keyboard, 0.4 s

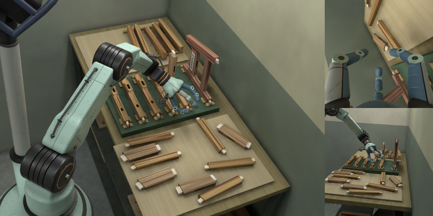R 205 1172 1150, 78 53 -34, -15 69 71, 57, tips 0 -37 147, 32 18 146, -32 18 147. Base. Camera 1315, 5 72 69, 100 -7 0

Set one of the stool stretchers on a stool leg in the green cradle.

> d33 f6 s40 i25 e29 l3
